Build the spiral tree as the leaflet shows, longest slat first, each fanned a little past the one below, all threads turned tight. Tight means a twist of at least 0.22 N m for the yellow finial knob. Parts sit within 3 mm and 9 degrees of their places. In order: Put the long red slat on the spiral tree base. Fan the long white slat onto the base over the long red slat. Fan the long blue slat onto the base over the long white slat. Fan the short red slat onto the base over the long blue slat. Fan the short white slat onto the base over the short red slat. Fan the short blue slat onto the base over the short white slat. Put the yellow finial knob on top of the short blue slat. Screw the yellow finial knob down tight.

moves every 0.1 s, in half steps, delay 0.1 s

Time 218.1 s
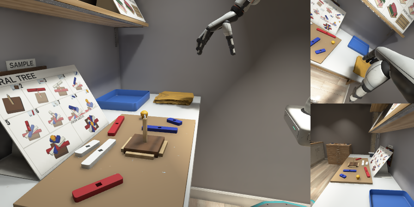C516 R578508517500600500407500536136t521485675i530648677m506649678r482650673l460647646e683435438

hold
B504503500
B513511500
R498500499 B524522500
B534531500
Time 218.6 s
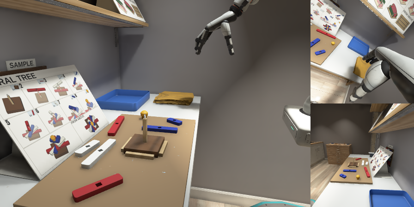C516 R572508515499600500407499536136t521484675i530648677m506649678r482650673l460647646e677435435

B540535500
B542537500
B537533500
B529526500
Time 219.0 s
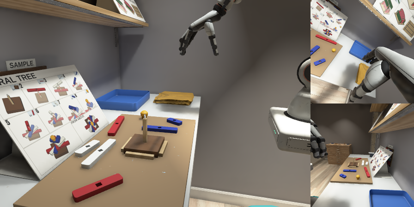C516 R552508507500600500407500536136t521484675i530648677m506649678r482650673l460647646e660435429

B518515500
hold
hold
hold
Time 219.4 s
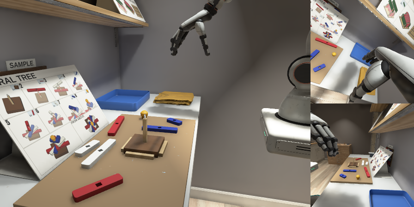C516 R544508504500600500407500536136t521484675i530648677m506649678r482650673l460647646e649435425

hold
hold
hold
hold
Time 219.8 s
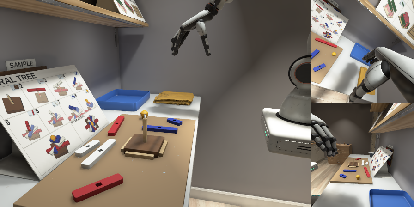C516 R544508505500600500407500536136t521484675i530648677m506649678r482650673l460647646e650435425

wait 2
Ri501500500m501500500r500482502l500495503
Ri503500500m502500500r500445491l503462510
Ri503500500m503500500r502414454l509421491
Rr504430429l510416449
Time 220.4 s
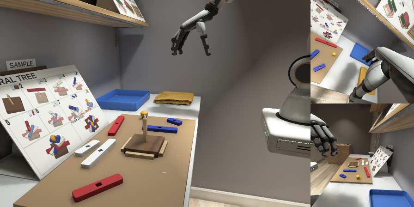C516 R544508504500600500407500536136t521485675i532648677m507649678r482609670l462622655e650435425

Rr502469438l505451434
Ri501500500r501494471l501489451
Rr501499493l500501484
R500500500t500501500i500497501m500499500r501500494l501502494
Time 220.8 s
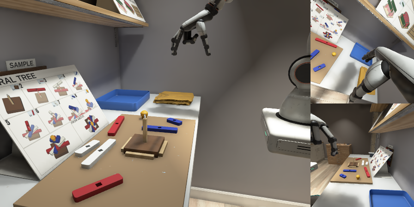C516 R544508504500600500407500536136t521484675i533648677m509649678r485557600l469554589e650435425

R488508491t500506502i500491501m500493500l501501497
R471520480500498500500t500511501i500486501m500488500
R448538464500496500500t500515501i500488500m500488500
R429554452500494500500t500512500i500490500m500488500
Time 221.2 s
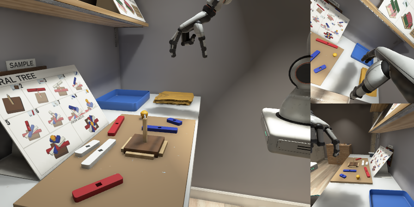C516 R540511502500600500406500535124t521493677i533636678m509640678r486557594l470556585e649435426

R419562444500492500500t500510500i500489500m500488500
R414564440499490502500t500511500i500489500m500488500
R413562442499490502500t500512500i500490500m500488500
R417560443501490503500t500511500i500489500m500488500
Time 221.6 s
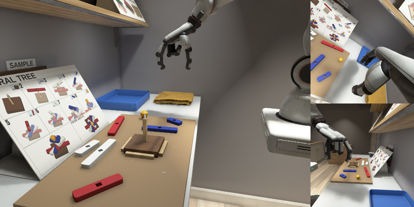C516 R522524490501600500404501529095t522508677i533622678m509625678r486557594l470555585e641434434

R414564440500490504500t500510500i500489500m500488500
R414562440499490504500t500509500i500489500m500488500
R415562443499488504500t500509500i500488500m500488500
R415562443500488504500t500509500i500489500m500488500
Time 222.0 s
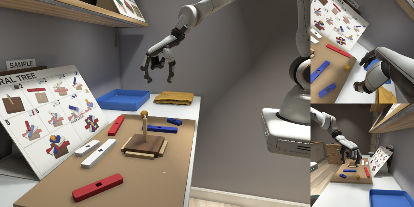C516 R503538478502600500402502521067t521520677i533609678m509609678r486557594l470555585e627435440

R417562443500490504500t500510500i500494500m500495500
R416562441499490504500t500505500
R416564441499490504500t501510498i500493498m500494498r500500497l500500498
R415564443499490504500t500501500i500499500m500497500r500500499l500500499
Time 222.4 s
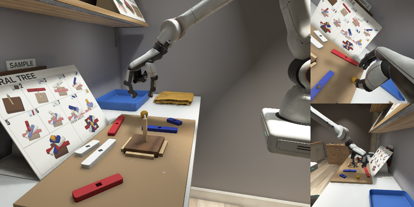C516 R484552466502600500401502513050t521530677i533600678m509602678r486557594l470555585e609440443

R418562446499492504500t500506499i500497499m500497499
R419564444499492504500t501517496i499493498m500493498r500500497l500501498
R432556454500494504500t500501500i500501500m500501500r500500501l500500501
R452544468t499495501
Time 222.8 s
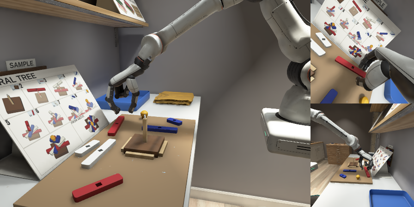C516 R467566454502600500400502507029t522543674i533593676m509594676r486557592l470556583e590450443

R474524483500498506500i501506502
Rm500502501
R500496500499500504500
hold
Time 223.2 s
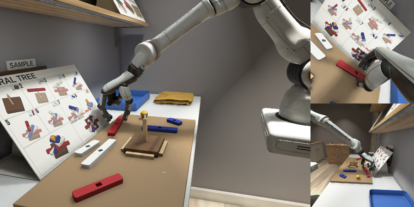C516 R461571451500600500400500505044t521534676i534599678m509599678r486557594l469556585e583456442

Rt500501500i500498500m500499500
R501508503t500505500i500494500m500495500
R502522501
R502526501i500494500m500495500
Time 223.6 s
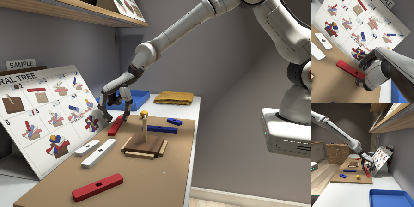C516 R461572451500600500400500505038t521537676i534595678m509597678r486557594l469556585e583456442

R502520501t500503501i500494500m500495500
R502508501i500494500m500495500
R502502501t500504500i500494500m500495500
Rt500506500i500494500m500495500
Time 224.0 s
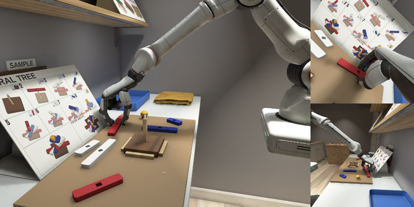C516 R461576451500600500400500506028t521540677i534588678m509590678r486557594l469556585e581457442

Rt500502499i500499499m500495500
Rm500495500
Rt501513497i499492498m500496498r500500499l501500499
Rt502528492i497485496m500490495r500500496l501501496
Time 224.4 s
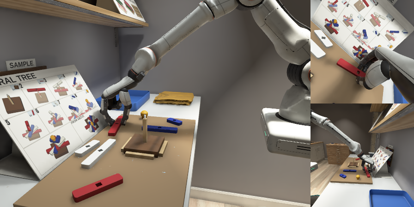C516 R461576451500600500400500506025t521540677i534587678m509586679r486557594l469556585e581457442

Rt504541485i496479493m499484491
Rt505541484i496479492m499483491r500500496l501501496
R506488496500502500500r499500496l501501497
R513470488t505540485m499482492r499500496l501501497
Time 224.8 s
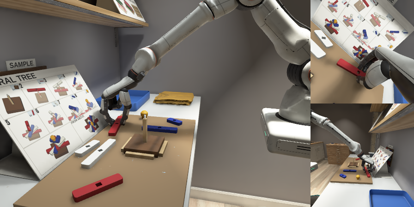C516 R461576450500600500400500506022t521543676i534585678m509586677r486557589l470557580e582457442

R525450469500504500500r500501496l500501497
R540438449500506500500r500501496l500500497
R550434434500508500500r500501496l500501497
R554436429501508498500
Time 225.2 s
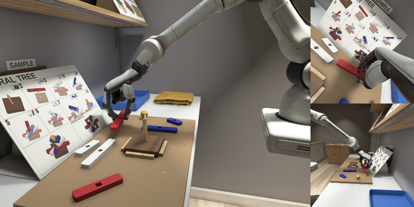C516 R467566442499600499400499509022t520543677i534585678m508586678r486558584l470558576e588451439

R555438425501510498500r500501497l500501497
R556440423501510498500
R559444422501510498500r499502498l500501498
R559448422499510497500
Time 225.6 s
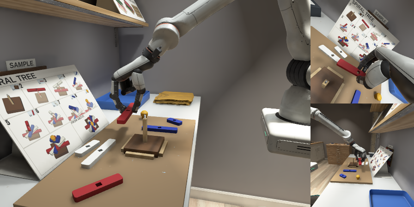C516 R478553426499600500401499517022t520543677i534585678m508586678r486559581l469559573e602443432

R560452420499508497500
R559458422499506497500r500502499
R548476437501506496500
R534498458
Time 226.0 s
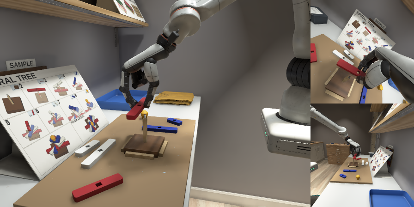C516 R490544409499600500403499523022t520543677i534585678m508586678r486561580l469560572e615438428

R520506476499502497500
R510504491
hold
hold
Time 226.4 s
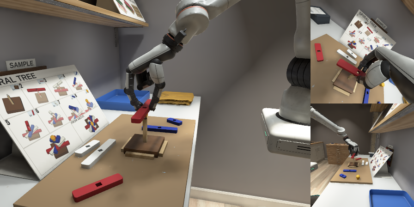C516 R493545405500600500403499525022t520543677i534585678m508586678r486561580l469560572e617437427

hold
hold
hold
R503496503
hold
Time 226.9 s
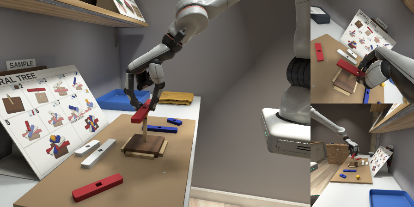C516 R493545405500600500403500524022t520543677i534585678m508586678r486561580l469560572e617437427

hold
R504498501
hold
R504500501
R502504501497502501500
R502512501496504500500
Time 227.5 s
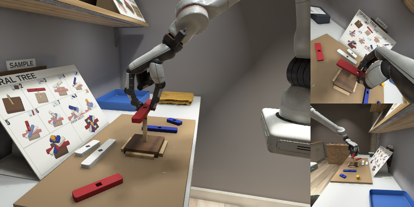C516 R494545405500600500403500525022t520543677i534585678m508586678r486561580l469560572e617437427

R504520501
R504524501
R502520501
R504518501
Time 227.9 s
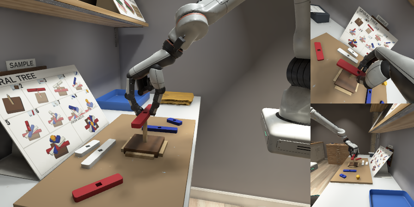C516 R494549405500600498403500526022t520543677i534585678m508586678r486561580l469560572e616438427

R504530501
R504550501t506540485m499482491
R504562501
R504564501
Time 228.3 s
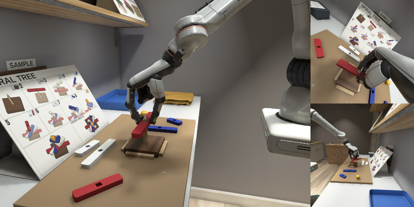C516 R494558405500600498403500526022t521543677i534585678m508586678r486561580l469560572e612439426

R504560501
R504548501t504527492i498486496m500488495
R504528501t501506499i500497499m500497499
R504510501t500499500i500501500m500501500
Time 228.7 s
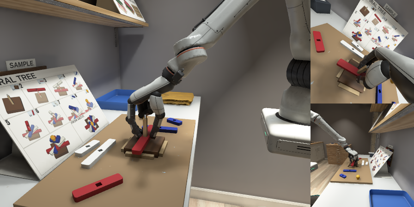C516 R494570405500600498403501526022t521543677i534586679m509586678r486561580l469560572e606442424

Rt499499500m500501500
Rt500499500i499502500m500502500
R502498501t500498500i500502500m500502500
Rt500494499i500508499m500507499r500499502l500499502
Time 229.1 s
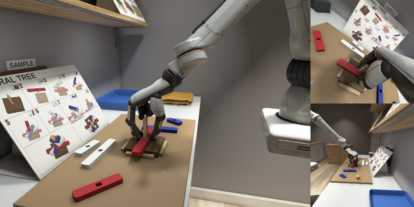C516 R494570405500600498403500526027t521540677i534589679m509589678r486561580l469560572e605442424

Rt500491499i500512499m500510499r500500505l501497507
Rt500494500i500509500m500508500r500499507l500498505
Rt500498500i500504500r500499504l501498507
R501486503t501504500i500497500m500498501r500496506l501499506
